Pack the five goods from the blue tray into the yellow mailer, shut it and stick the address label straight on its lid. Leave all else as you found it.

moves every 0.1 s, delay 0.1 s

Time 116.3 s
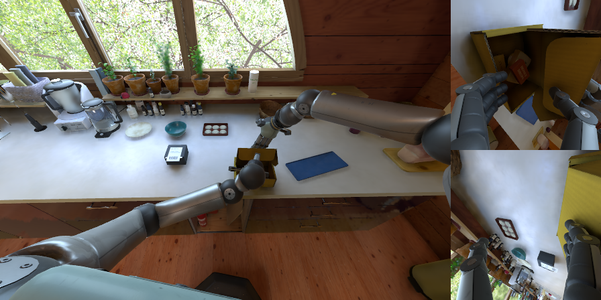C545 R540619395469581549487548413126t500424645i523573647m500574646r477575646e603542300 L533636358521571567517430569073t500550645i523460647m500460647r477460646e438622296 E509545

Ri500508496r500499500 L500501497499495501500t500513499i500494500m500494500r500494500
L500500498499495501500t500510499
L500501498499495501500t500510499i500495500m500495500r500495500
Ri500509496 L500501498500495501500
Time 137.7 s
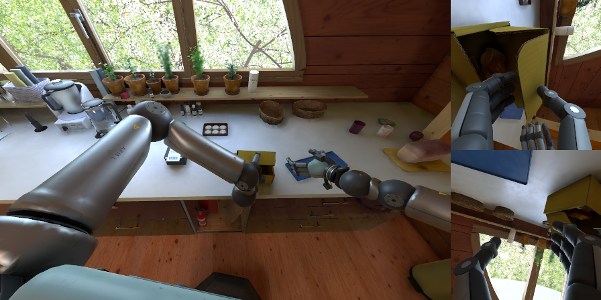C545 R583623363480550585415535460090t500445645i523554647m500554647r477554647e644561245 L534628362532535588517406531037t500528645i523474647m500474647r477474647e454555330 E509545

R501491519492492485500t500487500i500512500m500512500r500512500e493484529
R499493523493491485500t500490501i500511500m500512500r500512500 Le505496499
R497495525493489486500t500490501i500511500m500511500r500509500
R495496528494487488500r500507500
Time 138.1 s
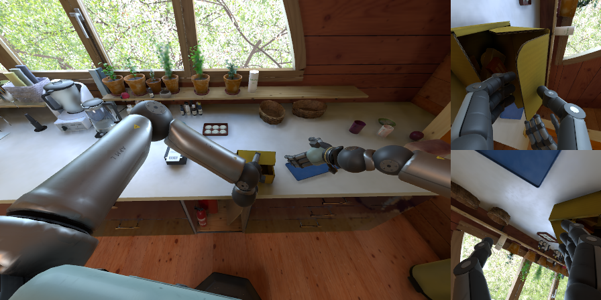C545 R584620372483562576431547446119t500432645i523568647m500569647r477569647e641555256 L534628362532535588517406531036t500528645i523474647m500474647r477474647e455554330 E509545

R493497530495486490500t500494499 Lt500498499
R491499532495484491500m500501500
R490500534495483492500
R490501534496484493500
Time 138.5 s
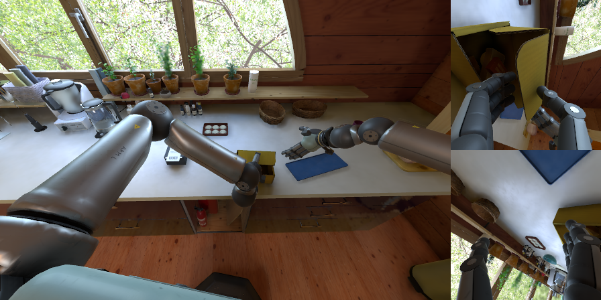C545 R581620386476571566453551428126t500426645i523574647m500574647r477574647e633551271 L534628362532535588517406531036t500528645i523474647m500474647r477474647e455554330 E509545

R489501535496484493500
R486502534496483493500
R480503534496483494500 Lt500499500
R470508529497486495500
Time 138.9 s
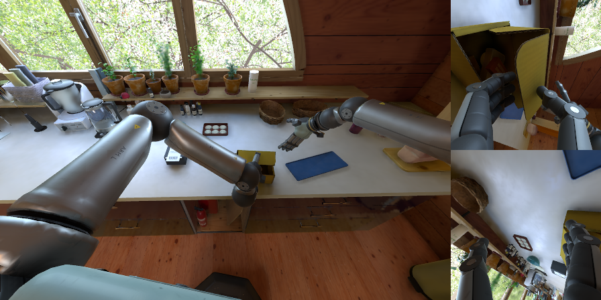C545 R576621401468578554478549416126t500425645i523574647m500574647r477574647e619548288 L534628362532535588517406531036t500527645i523474647m500474647r477474647e455554330 E509545

R460512525498489495500
R454515515498494497500
R450516507499497499500
R451517503e468511514
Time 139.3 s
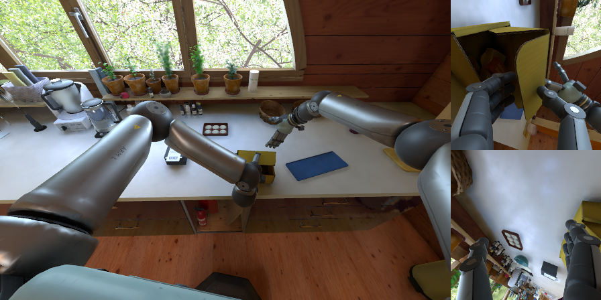C545 R559627410465582546493546412126t500425645i523574647m500574647r477574647e599550302 L535628362532535588517406531036t500528645i523474647m500474647r477474647e455555329 E509545

R454516501e471509512 Lt500499500
R464512500
R476508499
R489507498
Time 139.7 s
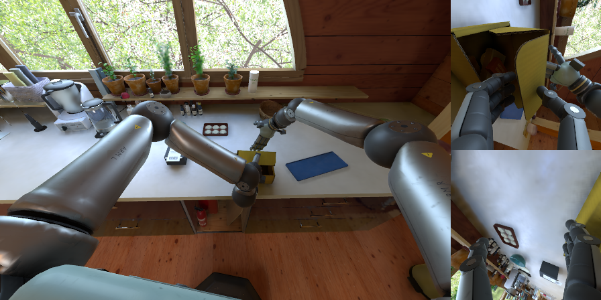C545 R541634411465582545494547412126t500425645i523574647m500574647r477574647e588553307 L535628362532535588517406531036t500527645i523474647m500474647r477474647e455554329 E509545

R497506498
R500508497
R500510497
R500510497
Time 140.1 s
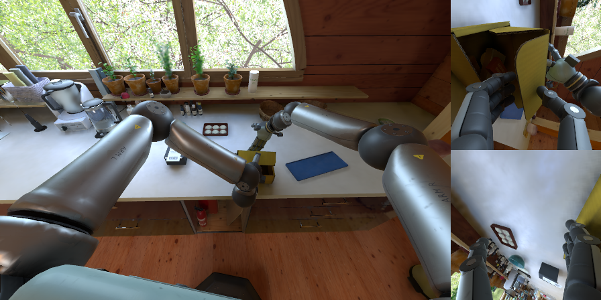C545 R539638411465582546494547412126t500425645i523574647m500574647r477574647e586556308 L535628362532535588517406531036t500527645i523474647m500474647r477474647e455554329 E509545

R499507497
R499503498
hold
Lt500500499
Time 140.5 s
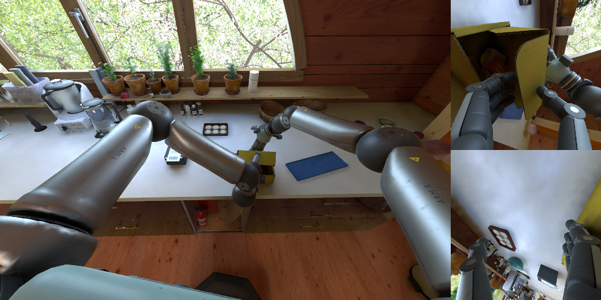C545 R539641411465582546494547412126t500425645i523574647m500574647r477574647e586558308 L535628362532535588517406531036t500527645i523474647m500474647r477474647e455554329 E509545

Lt500500499
Lt500501500
Lt500500501
R500499498
R501499498 L500498498
Lt500499500
hold
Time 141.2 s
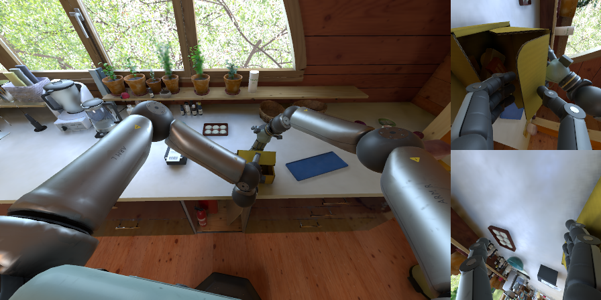C545 R540641411465582546494547412126t500425645i523574647m500574647r477574647e586558308 L535628362532535588517406531036t500528645i523474647m500474647r477474647e455555329 E509545

hold
L499502497
L499504496
L499506495500499500500
L499507495t500499499
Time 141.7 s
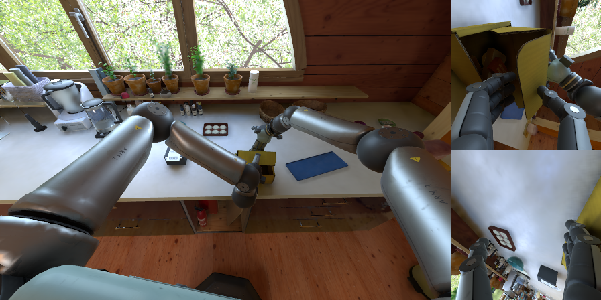C545 R540641411465582546494547412126t500425645i523574647m500574647r477574647e586558308 L535629362532535588517406531037t500528645i523474647m500474647r477474647e456555329 E509545

R498499498 L499508495499499500500
L499507496498500500500t500498499
L499508496497500501500t500497499
L499508496496500501500
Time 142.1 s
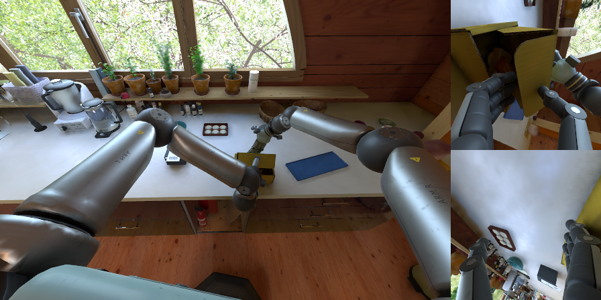C545 R539641410465582546494547412126t500425645i523574647m500574647r477574647e586558308 L534633360531536588516407532038t500530645i523474647m500474647r477474647e456559329 E509545

L499508497495500500500t500496499
L499506498495500500500
Lt500496500
Lt500496500
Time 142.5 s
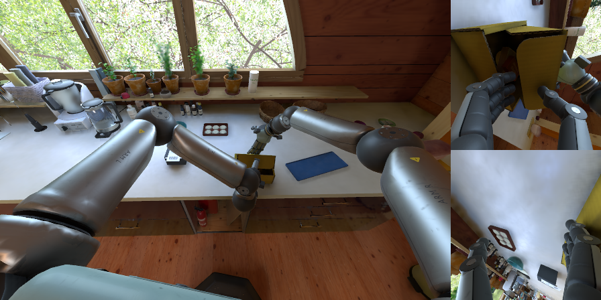C545 R539641411465582546494547412126t500425645i523574647m500574647r477574647e586558308 L534636359531541585517409538037t500529644i523474647m500474647r477474647e456558329 E509545

hold
hold
R500496498 L500499499498500500500
R499493496
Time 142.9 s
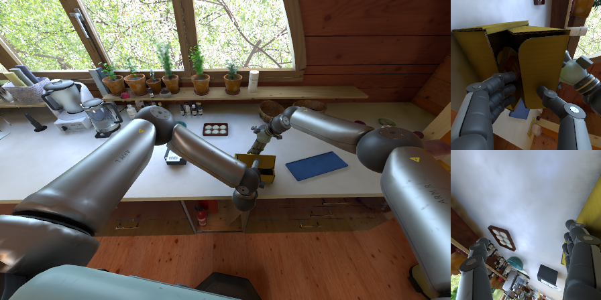C545 R539641411465582546494547412126t500425645i523574647m500574647r477574647e586558308 L534636359531542585517409538035t500527645i523474647m500474647r477474647e456558329 E509545

R499490495r500501499 L500499499498499500500
R499489494 L500499499497499500500
R500488493 L499499499496500500500t500499500
R499488491500499499500 L499499499496500500500
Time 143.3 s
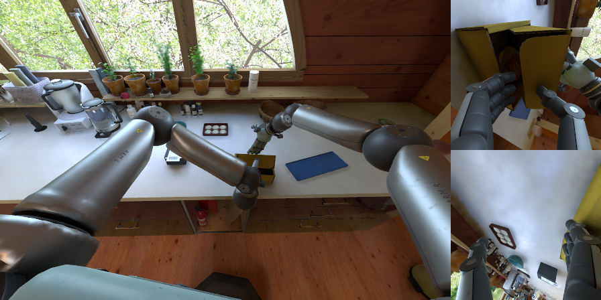C545 R539637409465582546494547412126t500425645i523574647m500574647r477574647e589555307 L534636359531545584517411542034t500526645i523474647m500474647r477474647e455558329 E509545

R499487489 L500499499497500501500
R499487488500500500500 L500500498497500501500t500500501
R499488488 L500500498496500500500
R499488488 L499500499496500500500t500502501i500499500m500499500r500499500
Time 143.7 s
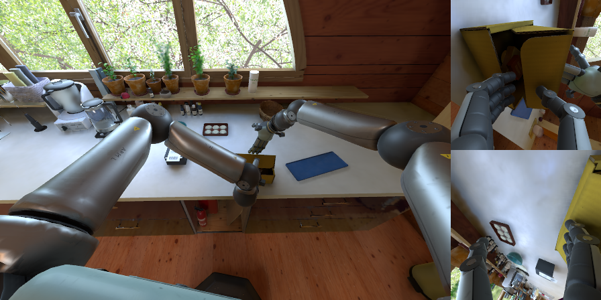C545 R539632405465582546495547412126t500425645i523573647m500574647r477574646e594552305 L534636359531549581518413546034t500526645i523474647m500474647r477474647e454556330 E509545

R498486486i500502499 L499500499495500500500t500504500i500497500m500497500r500497500
R499485484 L499501499495500500500t500505500
R498485483 L499501499494500501500
R498485483i500503499 L500501498494500501500
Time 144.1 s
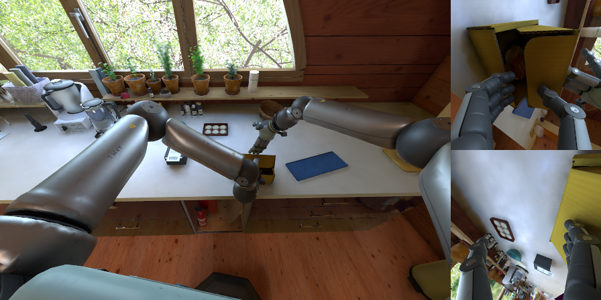C545 R539627399465582546495547412126t500425645i523572647m500574647r477574646e599548302 L534637359531554578517416552040t500529645i523472647m500472647r477472647e452554330 E509545

R499487484i500504498 L500501499495500500500
R499489487 L499502499495500500500t500501499
R499493492i500506498 L499501500
Ri500506498
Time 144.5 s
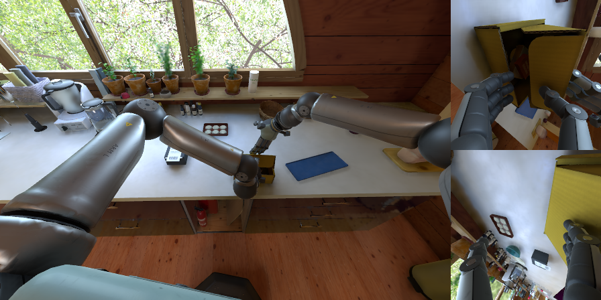C545 R538621393465582546494547412126t500425645i523571647m500573647r477574646e604545299 L534638358530561573518421558043t500532645i523471647m500471647r477471647e451553330 E509545

Ri500507498
hold
R499500498i500507497 Lt500500501
R499501497i500508496 L499500499497500500500
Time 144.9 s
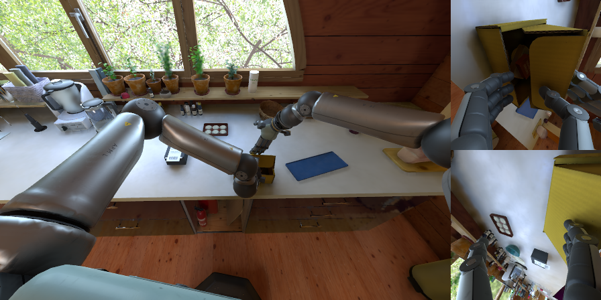C545 R538620393465582546495547412126t500424645i523572648m500574647r477574646e605544299 L534638358530561573518421559042t500531644i523471647m500471647r477471647e450553330 E509545

R499503496 L498501497495500500500
R499505494i500509496 L498505495494500500500
R499507492 L499510493494500500500
R499508492i500510496 L499513493495500500500
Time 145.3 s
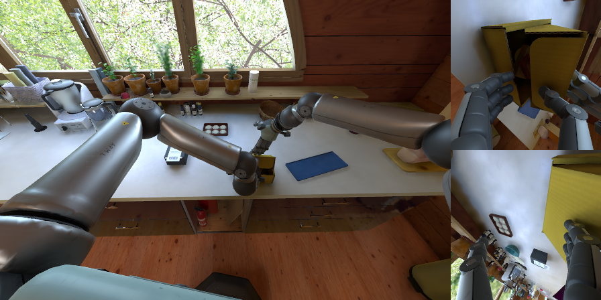C545 R538621392465582546495547412126t500424645i523572647m500574647r477574646e605545299 L534639357530566569519425563042t500531645i523471647m500471647r477471647e449553330 E509545

R499509493500501500500 L499514493
R499509493 L499514493
R499509493i500509496 L499513492
R499510494i500509496 L499510489
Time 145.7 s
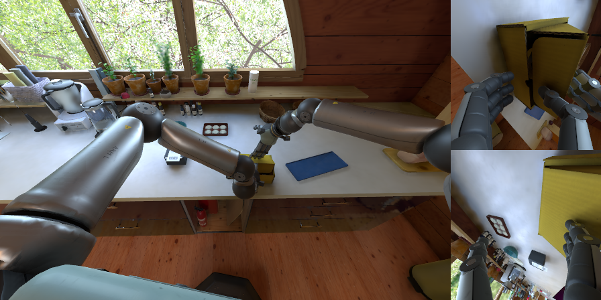C545 R538625389465582546494547412126t500424645i523573647m500574647r477574646e607547298 L534646354530568566519428566041t500530645i523471647m500471647r477471647e449557330 E509545

R499510494 L499506486
R499509494 L499502484
R500507496 L499499485e506503498
R500504498i500503499 L499499490t500499500
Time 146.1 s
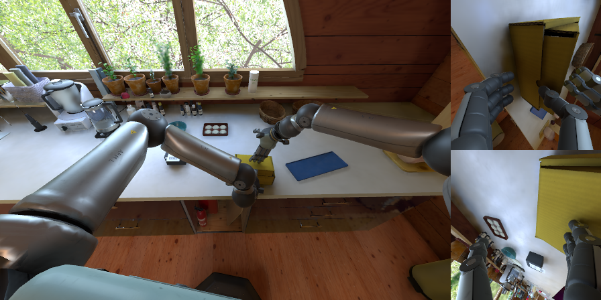C545 R538629387465582546494547412126t500424645i523578645m500574647r477574646e608549298 L533649349530568566519428566042t500531645i523471647m500471647r477471647e451560330 E509545

Ri500502499
hold
Ri500501500
Ri500501500
Ri500499500
R500502498i500499500 L495498499501501500500t500496500i500504500m500504500r500504500
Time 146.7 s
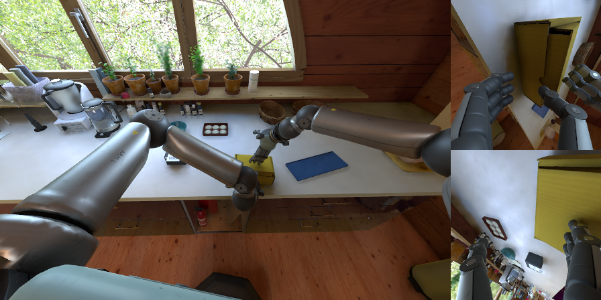C545 R538630387465582546494547412126t500424645i523578645m500574647r477574646e608549298 L533649347530569566519428566041t500530645i523471647m500471647r477471647e452560330 E509545

R500506496501501500500i500498500 L489497500502503500500t500495500i500506500m500505500r500505500
R501508495501502500500i500498501 L481495501503506499500t500495500m500505500r500505500e471487503
R500508495 L473495501504509498500t500495500i500506500m500505500r500505500e456482501
R500508496 L469494501505510497500t500495500m500505500r500505500e455474499
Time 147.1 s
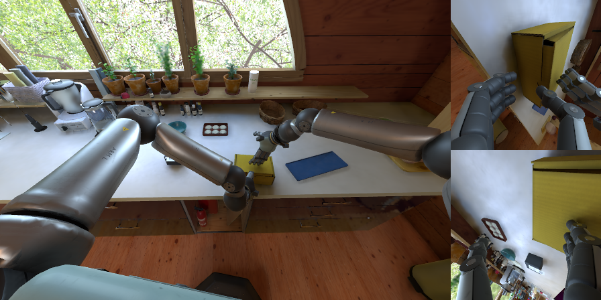C545 R538632386466582546493547412126t500424645i523574646m500574647r477574646e608550297 L527648347535566566522425562033t500526645i523476647m500476647r477476647e445558330 E509545

R499508497 L468493501505509497500t500492498i500505499m500504499r500504499e461473497
R499507498e496502502 L469493502505508498500t500498500i500501500m500501500r500501500e468476495
R500506499 L469493502505508498500t500496499i500502499m500502500r500502500e465488492
R500503499 L467492503506508497500t500501500i500499500m500500501r500501500e447508488
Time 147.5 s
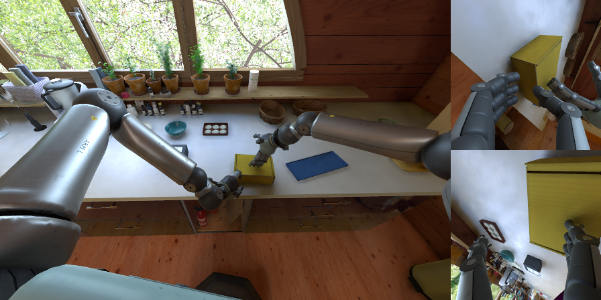C545 R538634385466582546493547412126t500424645i523573647m500574647r477574646e609551297 L514645349545560566528420553023t500521644i523480647m500480646r477479646e428547329 E509545

Ri500502499 L463493505507507496500r500501500e432528479
Ri500503499 L458494507508505496500i500499500e430533471
R500500503501502498500 L454494508509503496500e433530462
R500496507501503496500 L452494509510501496500e437528455
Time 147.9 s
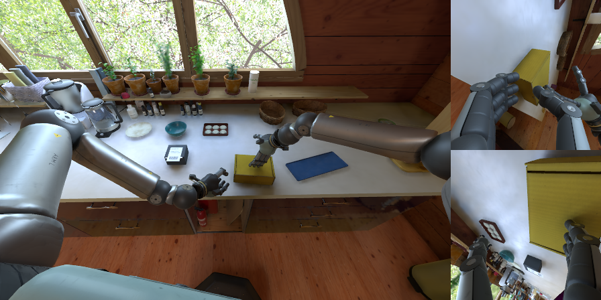C545 R538635385467582546493546412126t500424645i523573647m500574647r477574646e609551297 L497643351553552567529415543024t500521644i523480646m500480647r477480646e402555320 E509545

R500490513502504493500i500503499 L451495510510498497500e445525452
R500484517502506490500i500500499 L450497510509495497500e455523452
R500481519501507488500i500499500 L451499511509492497500e466522456
R500481519501507488500 L452500512508490497500e477520463
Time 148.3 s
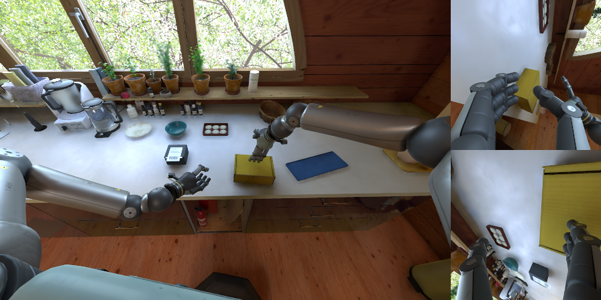C545 R539630392480585549492549413126t500424645i523575646m500574647r477574646e602547301 L475641356551540576523408533024t500522644i523480646m500480647r477480646e378565300 E509545

R500482520501506488500 L454501512508487497500e485519471
R501484519501506489500 L456502512507484497500e491520478
R501486514501505491500 L457503513507483497500e497519486
R501490508501504494500 L458502513507483497500
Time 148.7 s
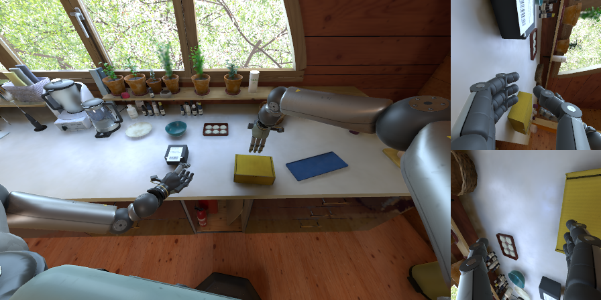C545 R539623400499586551493551414126t500424645i523575646m500574647r477574646e586540307 L454642362536529589513404526024t500522644i523480646m500480647r477480646e370574285 E509545

R501494504 L460502512507484497500
L463502511506485497500
R501499499 L473501508504488497500
R500499498500500500500 L483500504503492498500
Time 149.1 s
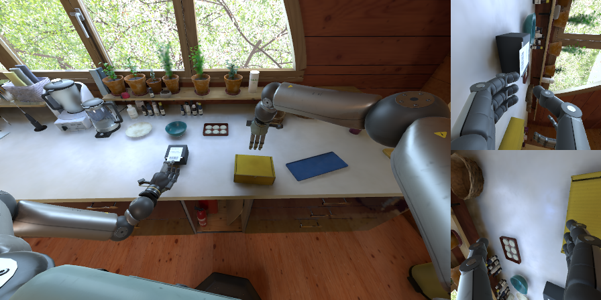C545 R539621402504586551493552415126t500424645i523574646m500574647r477574646e581539309 L436643367516520597504402519024t500522644i523480646m500480647r477480646e371580283 E509545

L492499502
hold
L501499499
hold
hold
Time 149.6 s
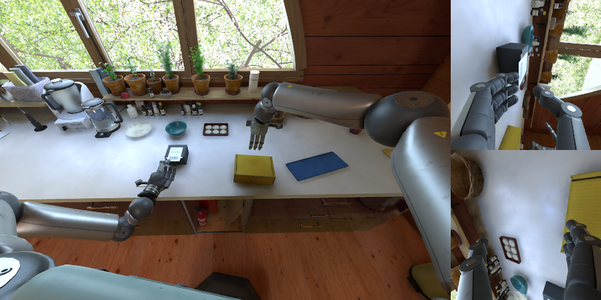C545 R539621402504586551493552415126t500424645i523574646m500574647r477574646e580539309 L433644368511518598501402518024t500522644i523480646m500480647r477480646e372581283 E509545

hold
R502500499 L501499499
L502499500
hold
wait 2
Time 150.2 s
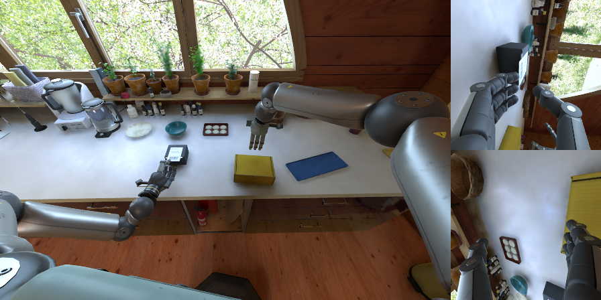C545 R539621402504586551493551415126t500424645i523574646m500574647r477574646e581539309 L433644369511518598501402518024t500522644i523480646m500480647r477480646e372582284 E509545

L501502502500499500500t500498500i500502500m500502499r500502500
L501506507t500499500i500501500r500501500
L501510512500499501500t500500501
L500511517501499501500t500500501
L500507517t500499500i500501500m500501500e509504512
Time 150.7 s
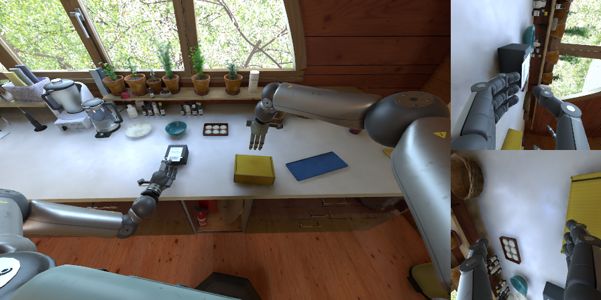C545 R539621402504586551493552415126t500424645i523574646m500574647r477574646e581539309 L433646372510518598502402518022t500521644i523481646m500481646r477481646e374583286 E509545

L500503515t500499500i500499500m500499500
L501500512t500498499i500501500m500501500r500501500
L500499509t500499500
L500499504t500498499
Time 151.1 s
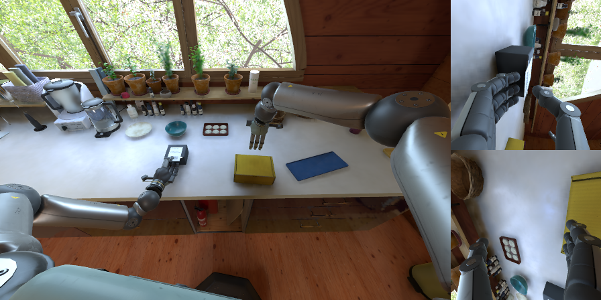C545 R539621402504586551493551415126t500424645i523574646m500574647r477574646e581539309 L433648379509517598502401517022t500520645i523481646m500481646r477481646e376584289 E509545

hold
Lt500500501
Lt500498500i500503500m500503500r500503500
Lt500497500i500504500m500504500r500504500
Lt500495500i500504500m500504500r500504500
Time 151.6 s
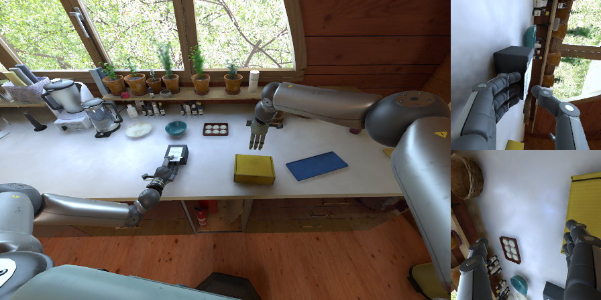C545 R539621402504586551493552415126t500424645i523574646m500574647r477574646e581539309 L433649380509517598502401517018t500519645i523483646m500483646r477483646e377584289 E509545

Li500504500m500504500r500504500
Lt500496500i500504500m500504500r500504500
Lt500496500i500504500m500504500r500504500
Lt500496500i500504500m500504500r500504500
